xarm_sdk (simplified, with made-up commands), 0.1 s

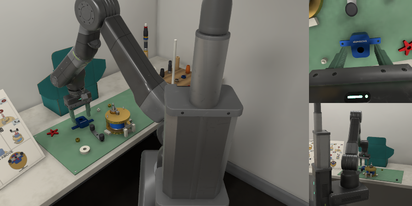R 390 419 41, 0 0 -100, -66 75 0, 64. Base. Camera -548 95 703, 85 -1 -53, 0 -100 2
arm.set_servo_cartesian([389.7, 418.9, 41.2, 179.8, 0.0, -138.5])
arm.set_gripper_position(495)
base.move(0.0, 0.0, 0.0)

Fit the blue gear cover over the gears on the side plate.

arm.set_servo_cartesian([389.2, 418.6, 26.4, 180.1, 0.4, -139.0])
